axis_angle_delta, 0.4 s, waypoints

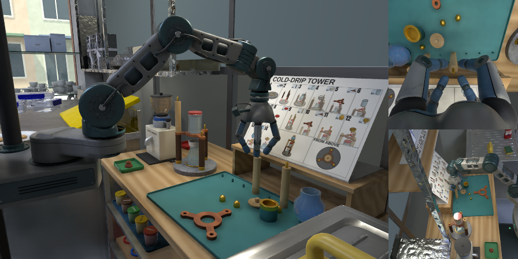R 633 -228 924, 0 0 -100, 68 73 0, 39, tips 0 -30 158, 29 0 157, 0 29 157, -29 0 157. Base. Camera 19 -871 1192, 49 84 -23, 86 -50 0

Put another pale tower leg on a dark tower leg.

position: 0.0 0.0 -3.6; rotation: -0.30 -0.95 -0.07 0.1; gripper: 3.3; thumb: 0.0 0.7 0.0; index: -0.6 0.0 0.0; middle: 0.0 -0.6 0.0; ring: 0.6 0.0 0.0
base: 0.0 0.0 0.0
